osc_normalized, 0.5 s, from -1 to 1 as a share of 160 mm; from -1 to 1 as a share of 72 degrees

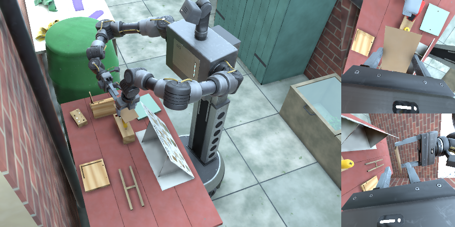R 501 -96 356, 0 97 -26, 0 26 97, 41. L 499 4 342, 0 -26 -97, -100 0 0, 79. Base. Camera 990 997 1576, -40 -52 -75, -81 58 4

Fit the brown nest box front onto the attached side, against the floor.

[-0.020, 0.344, -0.083, 0.000, 0.000, 0.000, 0.25, 0.000, 0.000, 0.000, 0.000, 0.000, 0.000, -0.25, 0.000, 0.000, 0.000]
